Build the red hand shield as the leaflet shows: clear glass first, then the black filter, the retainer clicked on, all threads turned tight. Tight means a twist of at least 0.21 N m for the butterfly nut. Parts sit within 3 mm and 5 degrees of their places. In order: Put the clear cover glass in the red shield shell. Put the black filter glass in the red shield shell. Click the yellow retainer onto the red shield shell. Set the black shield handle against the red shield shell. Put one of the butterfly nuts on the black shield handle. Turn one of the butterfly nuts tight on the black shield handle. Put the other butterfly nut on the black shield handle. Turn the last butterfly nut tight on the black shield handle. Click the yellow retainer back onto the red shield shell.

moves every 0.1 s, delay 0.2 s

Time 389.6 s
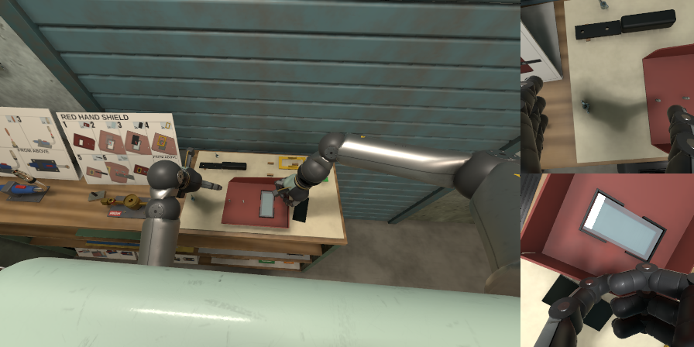C558 R523670331474596506461483591000t500500645i523511608m500511609r477511608e605578297 L445652338502589545597509477126t500576645i523426647m500426647r477426647e440633228 E504557

R516501496494525508500e521502480
R515501496493525508500
R513504497493524508500
R510506497493522507500
R506504498495514504500
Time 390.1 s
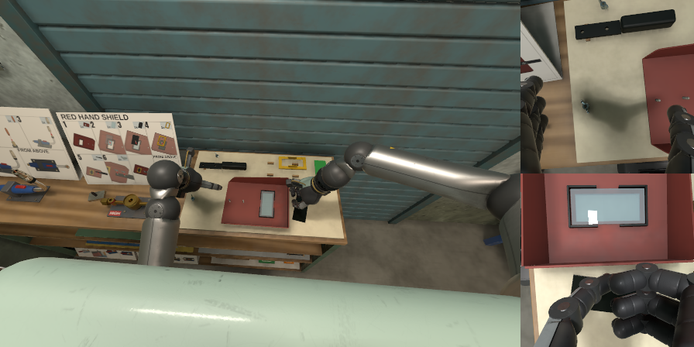C558 R531670330464593509509494599000t500500645i523511608m500511609r477511608e617580286 L445651338502589545597509477126t500576645i523426647m500426647r477426647e440633228 E504557

R502501499
hold
hold
hold
hold
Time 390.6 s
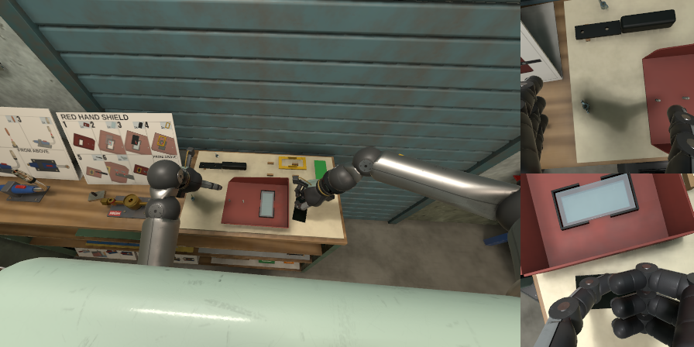C558 R533672329461591510526500597000t500500645i523511608m500511609r477511608e620582281 L445651338502589545597509477126t500576645i523426647m500426647r477426647e440633228 E504557

R499499499
R498499499
hold
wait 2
R497508500502500506500
R494517501503500511500
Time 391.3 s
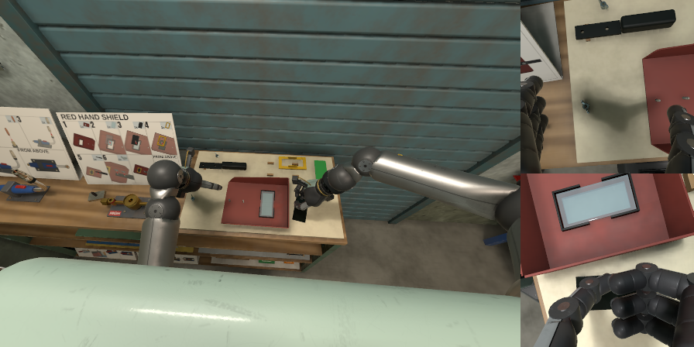C558 R533672329461591510525500597000t500500645i523511608m500511609r477511608e620582281 L445651338502589545597509477126t500576645i523426647m500426647r477426647e440633228 E504557

R495521501503500510500
R496518502502500507500
R496515501501500504500
R496510500
R498506499
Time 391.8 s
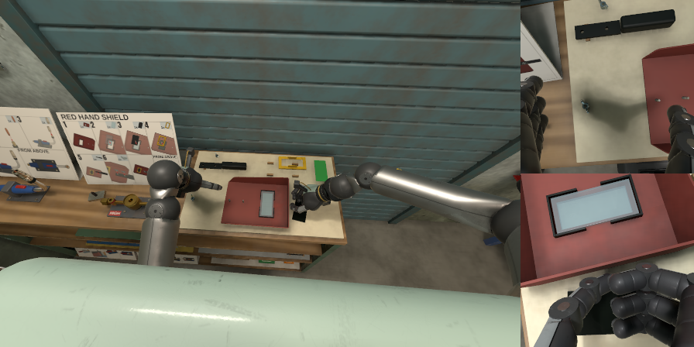C558 R530681331448585513525500597000t500500645i523511608m500511609r477511608e620587277 L445651338502589545597509477126t500576645i523426647m500426647r477426647e440633228 E504557

hold
hold
hold
Rt500499501
R499502500
R499502500500501499500
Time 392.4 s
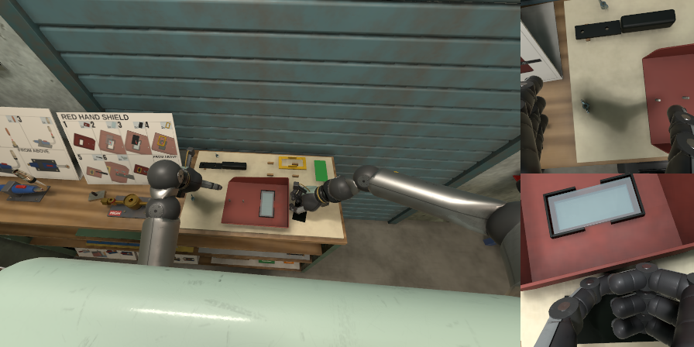C558 R530682331447584513525500597000t500501644i523511608m500511609r477511608e620589277 L445651338502589545597509477126t500576645i523426647m500426647r477426647e440633229 E504557

R499501500t500498501
R500501500
R504500499
R509500497
R513500495t500499501
R514500495
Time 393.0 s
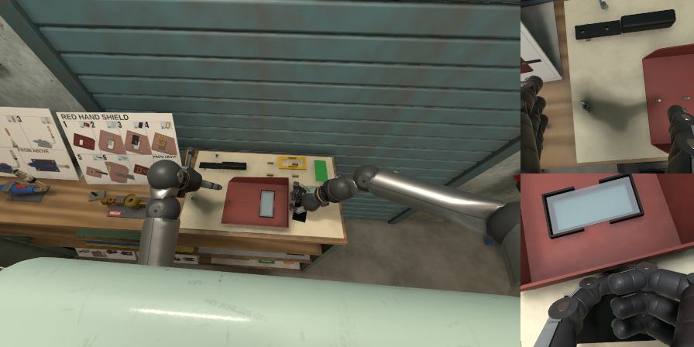C558 R530682331448584514526500597000t500500645i523511608m500511609r477511608e620589276 L445651338502589545597509477126t500576645i523426647m500426647r477426647e440633229 E504557

R514500495
R513500495t500499501
R514501495
R513500495
R514500495
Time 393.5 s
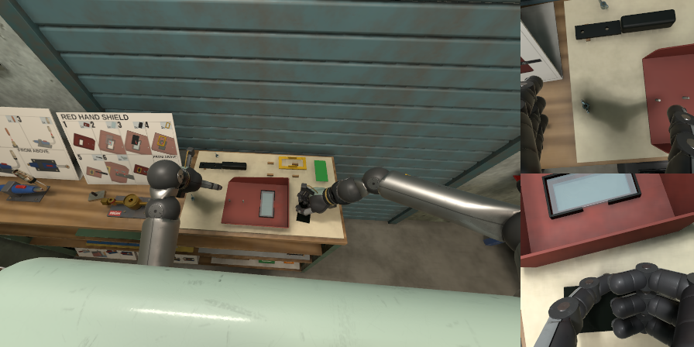C558 R537682329448584514526500597000t500500645i523511608m500511609r477511608e624587273 L445651338502589545597509477126t500576645i523426647m500426647r477426647e440633228 E504557

R513501495
R513501495
R514500495
R514500495t500499500
R513500495
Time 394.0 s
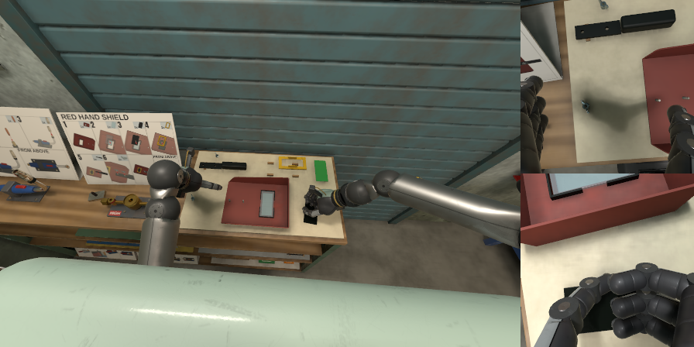C558 R543682328448584514526500597000t500500645i523511608m500511609r477511608e627585269 L445651338502589545597509477126t500576645i523426647m500426647r477426647e440633229 E504557

R513500495
R512500496
R507500497
R502500498
hold
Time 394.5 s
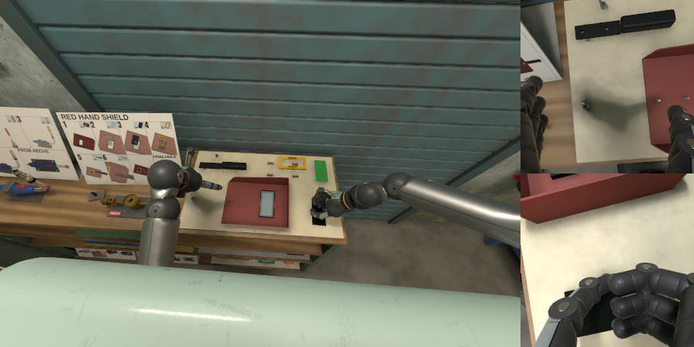C558 R550682326448584514526500597000t500500645i523511608m500511609r477511608e630583265 L445651338502589545597509477126t500576645i523426647m500426647r477426647e440633229 E504557

Rt500500501
R499498499t500500501
R498494499500499500500
R497488500500497499500t500499500
R498482501500492495500t500500499
R499479501499486491500
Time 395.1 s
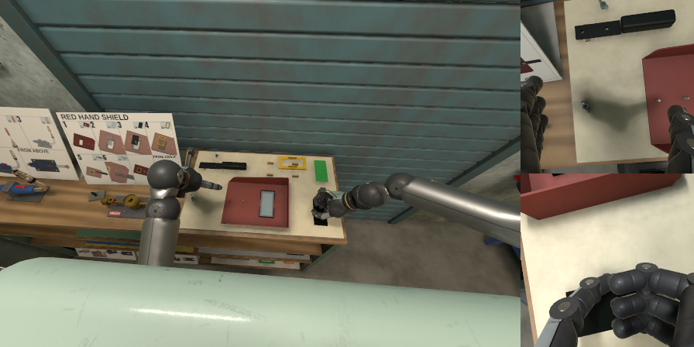C558 R551681325448584513525500597000t500500646i523511608m500511609r477511608e630582265 L445651338502589545597509477126t500576645i523426647m500426647r477426647e440633229 E504557

R498480500499484490500
R499482500498485492500
R499488500498491495500
hold
hold
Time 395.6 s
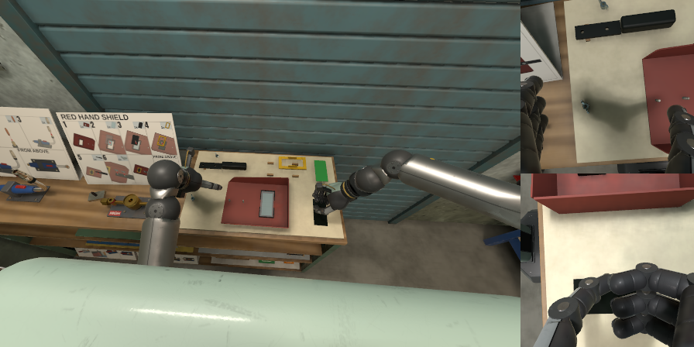C558 R551672325458591502503499600000t500500645i523511608m500511609r477511608e628577273 L445651338502589545597509477126t500576645i523426647m500426647r477426647e440633228 E504557

hold
Ri500501501r500500501
Rt500489504i500507513m500503511r500506513
Rt500465508i500533533m500520530r500533533
Rt500447506i500568530m500546537r500568530
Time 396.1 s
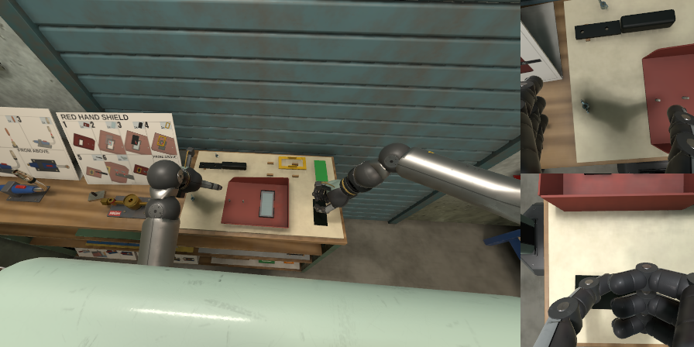C558 R551671325459591500500500600000t500500645i523511608m500511609r477511608e627577275 L445651338502589545597509477126t500576645i523426647m500426647r477426647e440633228 E504557

Rt500438497i500578509m500555525r500579509
Rt500451493i500561488m500539509r500560489
Rt500469492m500522499
Rr500511492
hold
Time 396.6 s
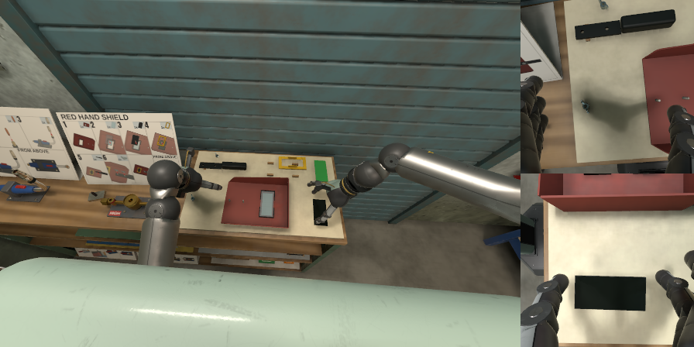C558 R551671325459591500500500600109t500439650i523592637m500565648r477592637e627577275 L445651338502589545597509477126t500576645i523426647m500426647r477426647e440633228 E504557

R500499499501499500500t500499499m500499500
R499497499503494498500t500504500m500494500
R499495498505488496500t500508500m500491500
R499494499507485496500t500510500m500490500
R500495499507485496500t500510499m500490499
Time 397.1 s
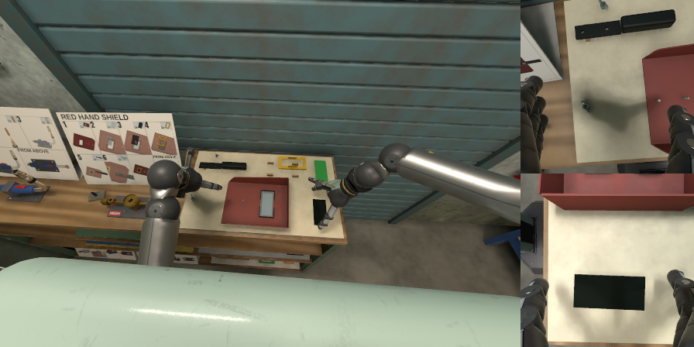C558 R551671325460592500497498600126t500427645i523602629m500571647r477603629e627577275 L445651338502589545597509477126t500576645i523426647m500426647r477426647e440633228 E504557

R501497498506485495500t500508499m500490499
R502499497506484495500t500507499m500489499
R502501497506484495500t500506500m500489500e497495507
R502502497505485495500t500507500m500489500
R502502497505485495500t500508500m500489495
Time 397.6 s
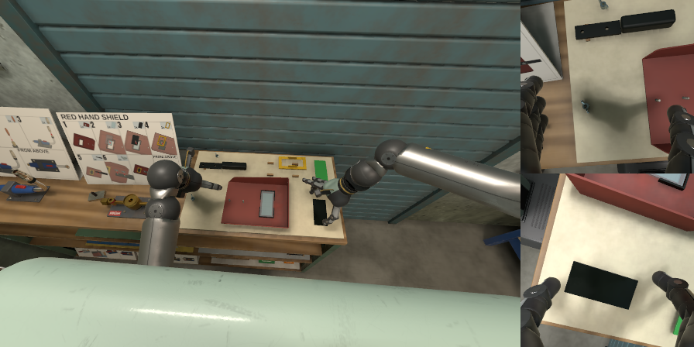C558 R552669325468595501468488594097t500440645i523602629m500555646r477603629e627575277 L445651338502589545597509477126t500576645i523426647m500426647r477426647e440633228 E504557

R502502497504485495500t500509500m500489491
R501502497504484496500t500509499m500491489
R501502498504484496500t500509497m500496493
R502503498504484495500t500509494m500496494
R502503498504484495500t500509491
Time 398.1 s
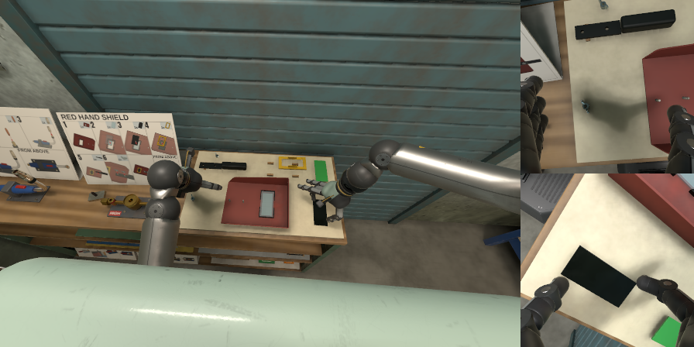C558 R553671324476597502441484579069t500450645i523602629m500537638r477603629e625574280 L445652338502589545597509477126t500576645i523426647m500426647r477426647e440633228 E504557

R501502497504485495500t500508490
R501503497503484495500t500504493m500500499
R501503498503484495500t500502495
R502503498503484495500t500502496
R501503497503484495500t500499503i500498501m500498500r500499501e494496509
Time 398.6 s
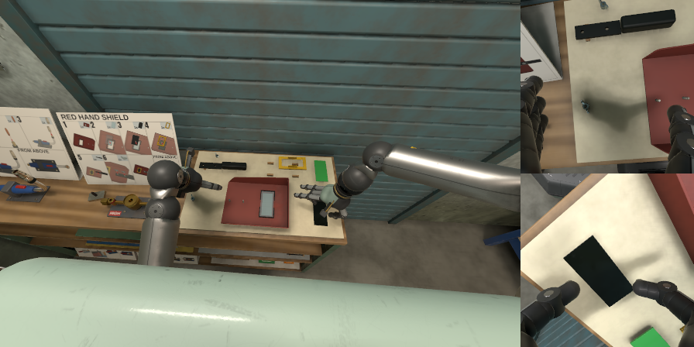C558 R555673323484599503419485557051t500464634i523602629m500533632r477603629e623574283 L445651338502589545597509477126t500576645i523426647m500426647r477426647e440633228 E504557

R501503498502484495500t500498502i500500499m500501500r500500499
R501503499502484495500t500500501i500501499m500499500
R500504499502484495500t500501498m500501500
R499504498501484495500t500502497i500501500r500502498
R499503498501485495500r500502498
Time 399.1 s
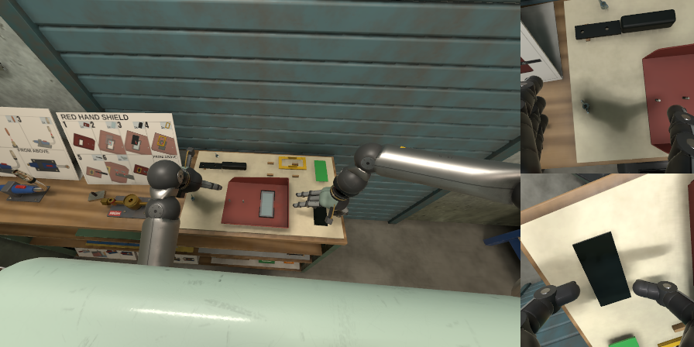C558 R556675322492600504405491530052t500463633i523602629m500533632r477600631e620572286 L445651338502589545597509477126t500576645i523426647m500426647r477426647e440633228 E504557

R499502499501491497500
hold
Rr500502498
hold
R500501500
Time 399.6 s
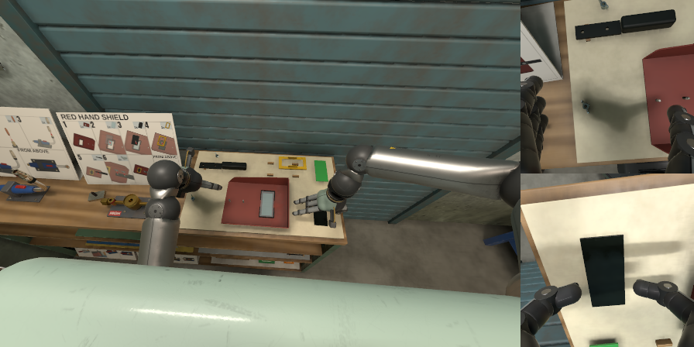C558 R556677322497600505401497510050t500466630i523603629m500533632r477598634e618573289 L445651338502589545597509477126t500576645i523426647m500426647r477426647e440633228 E504557

R500510505r500502498
R500520509500499500500
R500522507r500503497
R501518503
R501509499r500505496
R499502499
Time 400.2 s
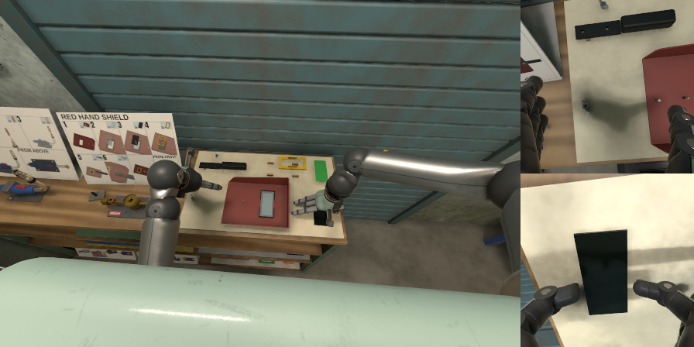C558 R556684325497600504400497509050t500465630i523603629m500533632r477595636e615576290 L445651338502589545597509477126t500576645i523426647m500426647r477426647e440633228 E504557

Rt500500501
Rr500504496
Rr500504496
R500501499
R499503498t500502499m500498498
Rt500505499m500495499
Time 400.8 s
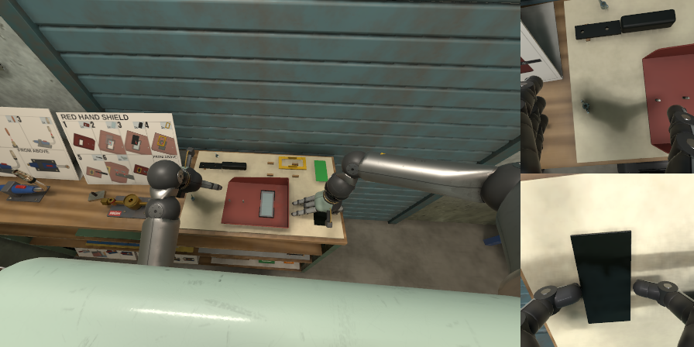C558 R556686326498600504400497509050t500465630i523603629m500533632r477599633e614578290 L445651338502589545597509477126t500576645i523426647m500426647r477426647e440633228 E504557

R499503498
Rm500495500
Rt500499502m500499500r500504497
Rt500500501i500498502m500496499r500502498
Ri500495504r500499501
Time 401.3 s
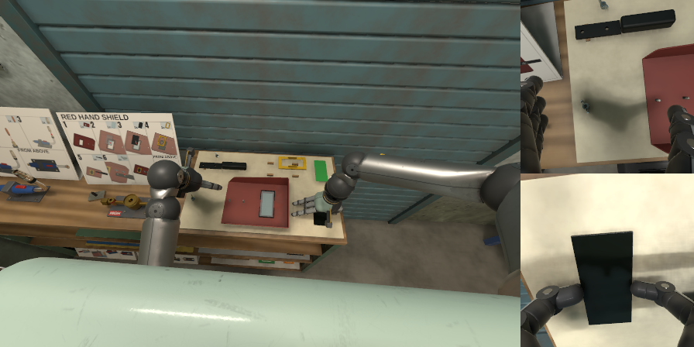C558 R556687326498600505400497509045t500468628i523603629m500530631r477599633e614578290 L445651338502589545597509477126t500576645i523426647m500426647r477426647e440633228 E504557

R500501498t500503500i500495505m500494499r500496503
R500500498i500495504m500495499r500494505
R500499498i500496503
R500497498r500496503
R500493499
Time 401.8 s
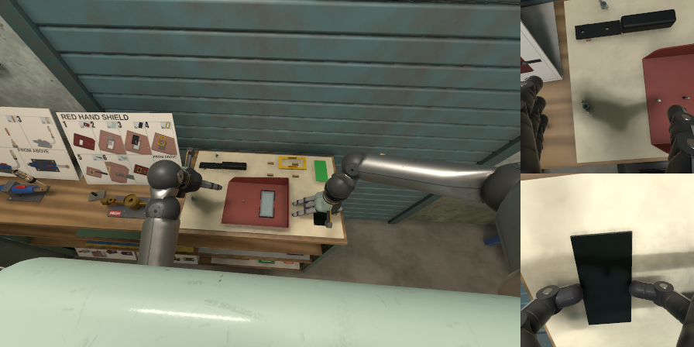C558 R556687326497600505400497509044t500467629i523598633m500529630r477597634e615578290 L445651338502589545597509477126t500576645i523426647m500426647r477426647e440633228 E504557

R500491499
hold
R499497499t500503499r500498501
hold
hold
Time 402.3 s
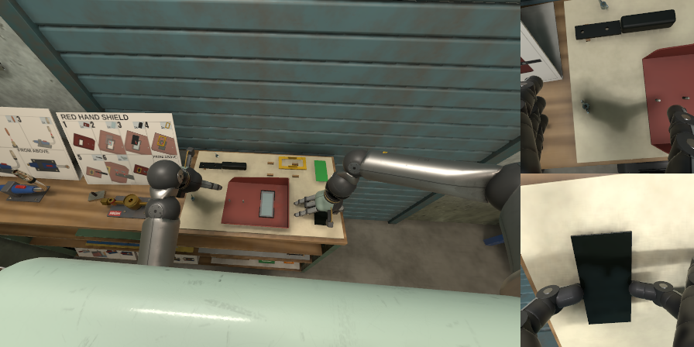C558 R556684325497600504400497509044t500468629i523592638m500529631r477593637e615577290 L445651338502589545597509477126t500576645i523426647m500426647r477426647e440633228 E504557

R499487500r500498501
R497474500
R488466499e498484509
R477466498
R462477498499500499500
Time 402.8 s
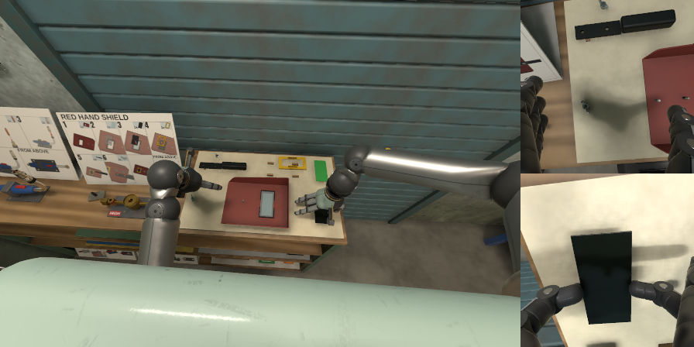C558 R556679325497600505400497509044t500468629i523591638m500529631r477590639e616574290 L445651338502589545597509477126t500576645i523426647m500426647r477426647e440633228 E504557

R451490497499499499500e461497531
R446497498500499498500e453495534
R445499498e449494532
R449501497e450495526
R456504497500499499500e456501518
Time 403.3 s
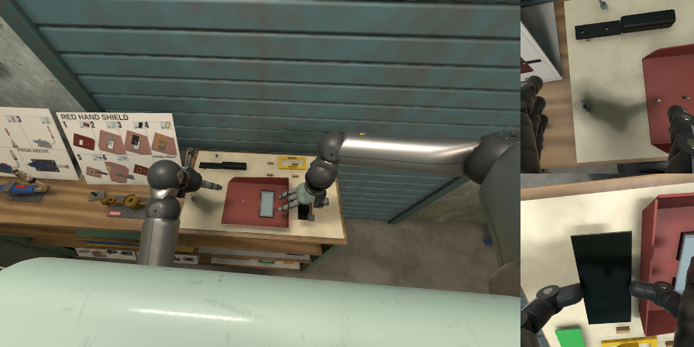C558 R535669325499600504400498508044t500468629i523591638m500529631r477589639e602570303 L445651338502589545597509477126t500576645i523426647m500426647r477426647e440633228 E504557

R470511497e468509509
R484517498e482512502
R494512499 L501499499
R498504499
hold
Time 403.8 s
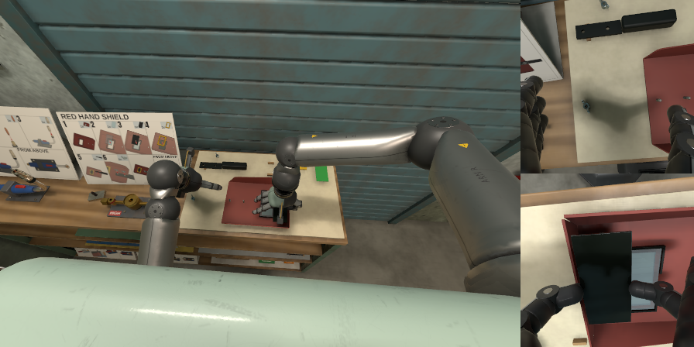C558 R516674323500600504400500507044t500468629i523591638m500529631r477589639e583572311 L445651338502589545597509477126t500576645i523426647m500426647r477426647e441633228 E504557

hold
hold
hold
R501499499
R502500499
hold
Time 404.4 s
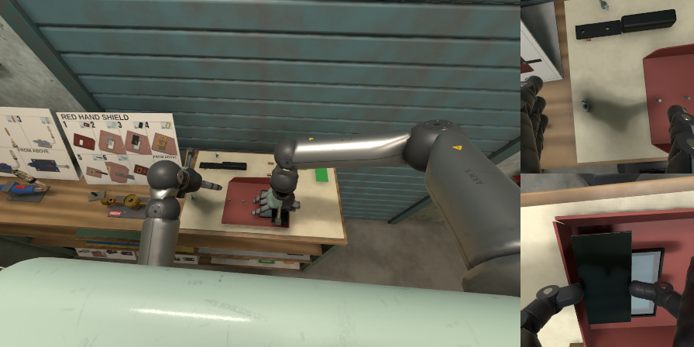C558 R515675323500600504400500507044t500468629i523591638m500529631r477589639e582573311 L445652338502589545597509477126t500576645i523426647m500426647r477426647e440633228 E504557

hold
hold
R489501509
R479504519
R475508522
R478512520500500501500
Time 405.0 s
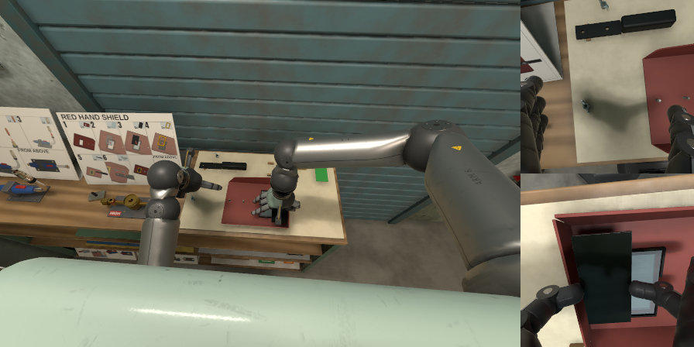C558 R514676325500600504400500507044t500468629i523591638m500529631r477589639e580573311 L445652338502589545597509477126t500576645i523426647m500426647r477426647e440633228 E504557

R487514512
R496514504
R501509499500500500500
hold
hold
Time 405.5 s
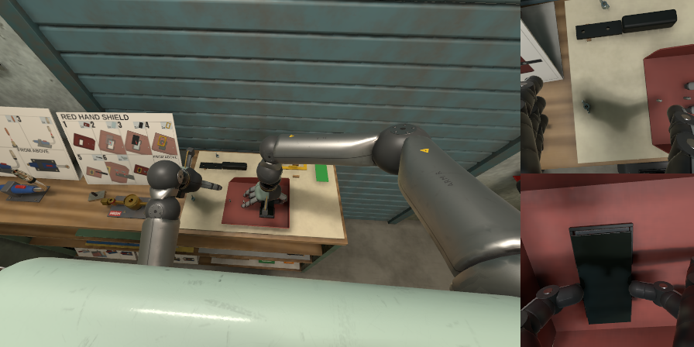C558 R505682333499600503400499507044t500468629i523591638m500529631r477589639e569577312 L445652338502589545597509477126t500576645i523426647m500426647r477426647e441633228 E504557

hold
R500500499m500496500
R500501499i500504497m500497500r500501500
R500502499t500502499i500505496r500502499
R500502499r500503498
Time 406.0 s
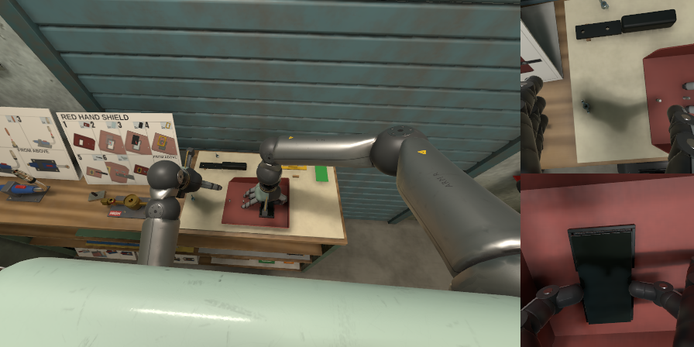C558 R505683333499600503400499507044t500468629i523591638m500529631r477589639e569577312 L445652338502589545597509477126t500576645i523426647m500426647r477426647e441633228 E504557

R500502499501500501500i500505496r500503498
R501502499i500506496r500503498
R501502499500500501500m500498499r500503498
hold
Rr500502498
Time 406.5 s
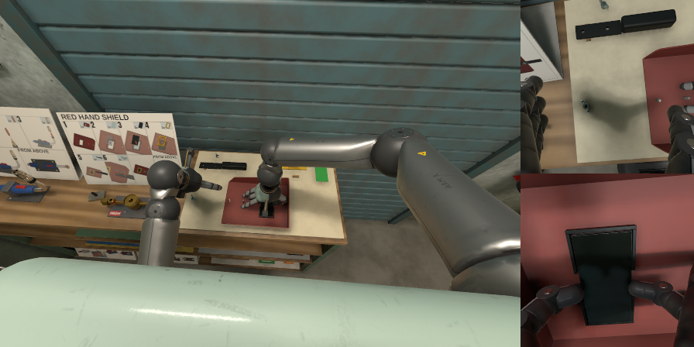C558 R505684333498600504400498507044t500468629i523594636m500529631r477593637e569578311 L445652338502589545597509477126t500576645i523426647m500426647r477426647e440633228 E504557

Ri500499500
Rt500501500i500499501r500501499
Rm500499500r500500501
Rt500499500i500501500m500501500
hold
Rt500498500m500502500
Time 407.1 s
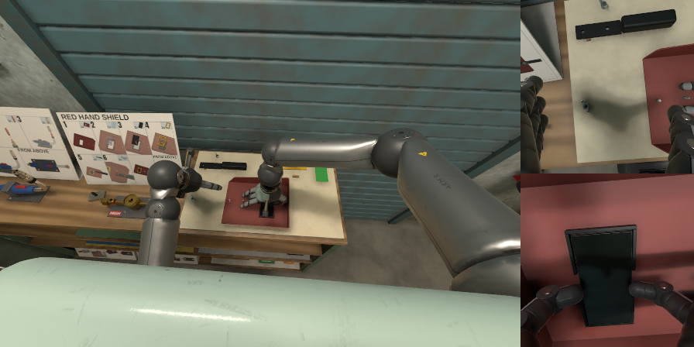C558 R505685333498600503400497507044t500468629i523597634m500529631r477596635e569578311 L445652338502589545597509477126t500576645i523426647m500426647r477426647e440633228 E504557

Rt500498500i500501499
R500499498t500497501m500503501
Ri500502498
Rt500498501i500503498
R501498500i500499501
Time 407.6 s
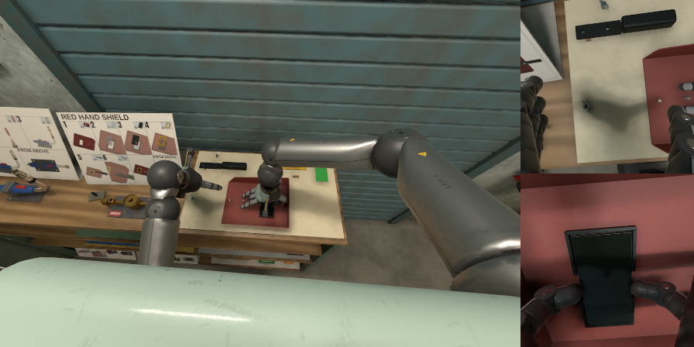C558 R505685333498600503400497507049t500465629i523596635m500531631r477595636e569579311 L445652338502589545597509477126t500576645i523426647m500426647r477426647e440633228 E504557

R501497500t500497502i500503498m500502502
R500492499t500497504i500503497m500504504r500504497
R500486499t500498504i500504496r500505495
R500478499r500506495
R500473499t500501501i500503498m500500501e504484505
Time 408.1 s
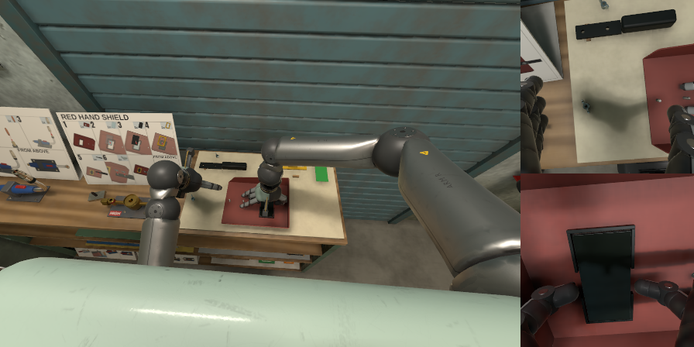C558 R505683333498600503400497507056t500462633i523596634m500535634r477597634e570578311 L445652338502589545597509477126t500576645i523426647m500426647r477426647e440633228 E504557

R500473499e503484505
R500477499i500504497r500503497e503486504
R500486499i500505496
hold
Rr500503497
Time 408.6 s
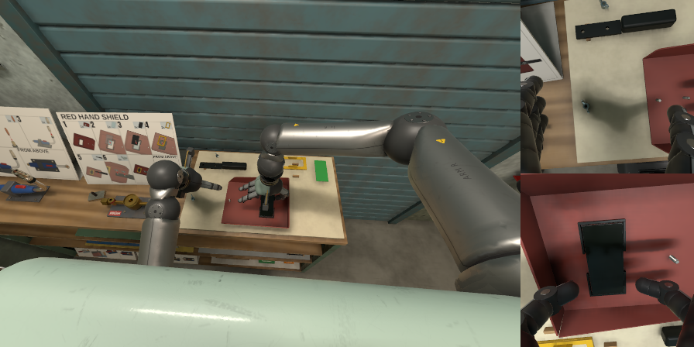C558 R505670333498600504400497507056t500462635i523599632m500536636r477601631e572570314 L445651338502589545597509477126t500576645i523426647m500426647r477426647e440633228 E504557

hold
R501499498
Rt500495504i500496503m500505504r500499500
Rt500482510i500487509m500517509r500493505
Rt500473512i500478514m500528511r500483511
Rt500468507i500477513m500526507r500480511
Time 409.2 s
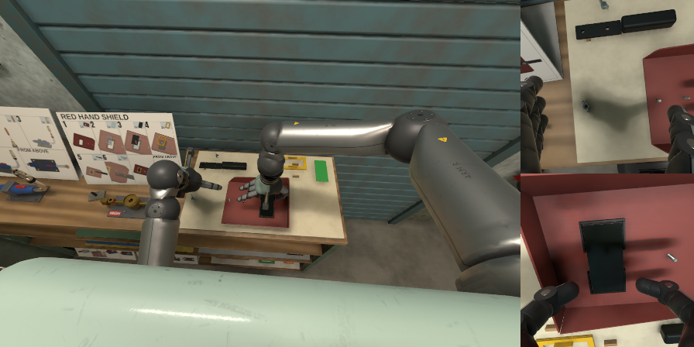C558 R505670333498600503400498507058t500462635i523601630m500537637r477599632e572570314 L445651338502589545597509477126t500576645i523426647m500426647r477426647e440633228 E504557

Rm500521502r500485507
Ri500491504r500494501
Rt500496499
hold
R501498500501502500500t500501499i500497500m500498499r500500498
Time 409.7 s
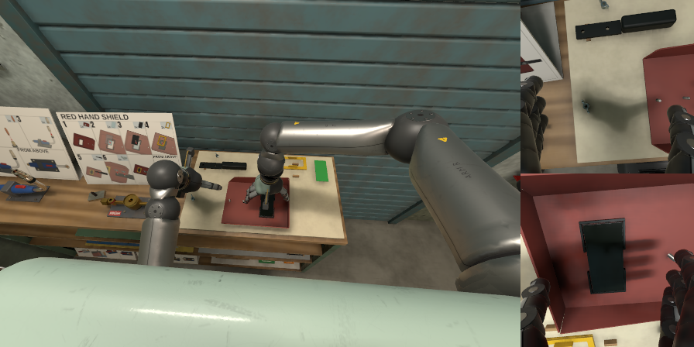C558 R505670333498600503400498507126t500426646i523575646m500573647r477572649e572570314 L445651338502589545597509477126t500576645i523426647m500426647r477426647e440633228 E504557

R504494506502508501500t500504500i500494501m500495500r500496500
R508489513504515502500t500507500i500491500m500492500r500492500
R512491520505520503500t500509500i500490500m500490500r500490500
R514496524505523504500t500510500i500490500m500489500r500490500
R516499526505523504500t500508500i500490500m500490500r500490500
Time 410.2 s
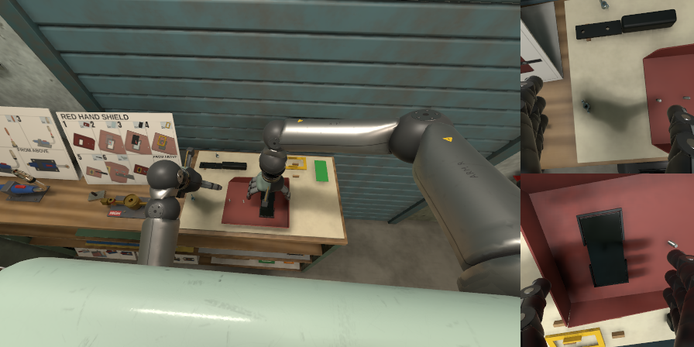C558 R507667336497600507402496519122t500429645i523568647m500569647r477569647e575569313 L445651338502589545597509477126t500576645i523426647m500426647r477426647e441633228 E504557

R516500526506522505500t500507500i500489500m500490500r500489500
R515500526506522505500t500506500i500489500m500489500r500489500
R515500526505523505500t500507499i500489500m500489500r500489500
R515500526503522505500t500507499i500489500m500489500r500489500
R515501525501522505500t500508499i500490500m500490500r500489500e503502498
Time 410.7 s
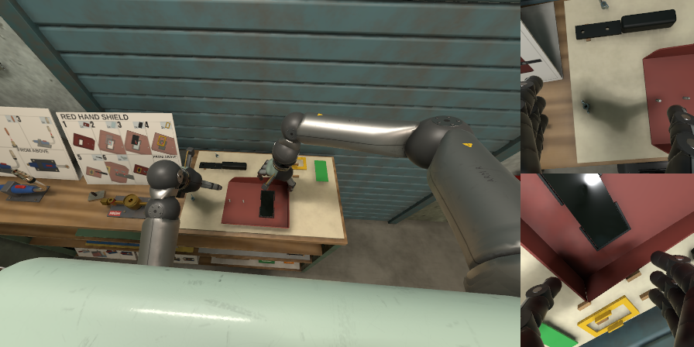C558 R514667351494598518419485557094t500441646i523552647m500552647r477552647e583571311 L445651338502589545597509477126t500576645i523426647m500426647r477426647e440633228 E504557

R513500524497522504500t500509500i500495500m500496500r500496500e494500502
R512499524494522503500t500510500i500496500m500496500r500496500e485500505
R512499524493522502500t500510500i500498500
R512499525493523501500t500499500
R512500523493523500500t500499500i500498500m500498500r500498500
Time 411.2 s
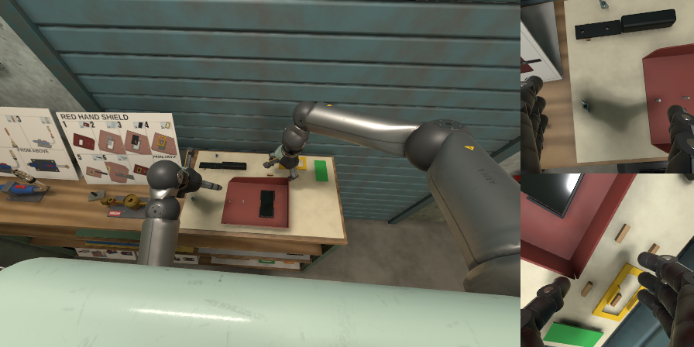C558 R521667365494598517450482585072t500452645i523540647m500541647r477541647e582572311 L445651338502589545597509477126t500576645i523426647m500426647r477426647e440633228 E504557

R512499522494522499500t500502500i500499500m500499500r500499500
R510499518496518499500t500504500
R507500513497513499500t500504500
R507501511497511499500t500501500
R507502509497511499500t500501500m500499500r500499500e445497499
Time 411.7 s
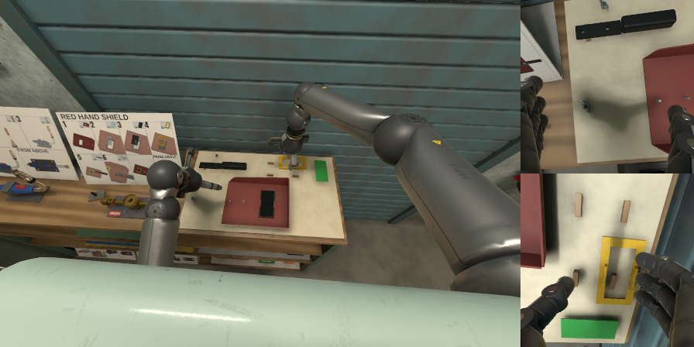C558 R528668377499600506488494599065t500456645i523538647m500539647r477538647e566572314 L445651338502589545597509477126t500576645i523426647m500426647r477426647e440633228 E504557

R506504506498507499500r500500499e446499495
R503499510501503500500t500502500r500499500
R503497512503501500500e489498500
R505501504500500500500t500502500m500501500r500501500e506494503
R507504496e507497502
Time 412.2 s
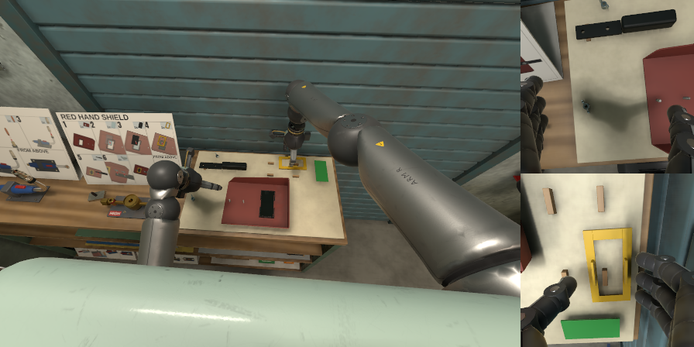C558 R531670383500600502503498600063t500458645i523538647m500538647r477538646e544571313 L445652338502589545597509477126t500576645i523426647m500426647r477426647e441633228 E504557

Re502501500
hold
hold
hold
hold
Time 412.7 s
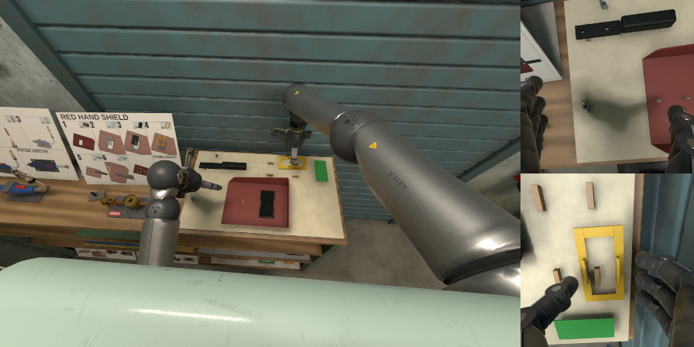C558 R532670385500600502503498600062t500459645i523538647m500539647r477539647e545569314 L445651338502589545597509477126t500576645i523426647m500426647r477426647e440633228 E504557

R501499495
hold
hold
R501498497
hold
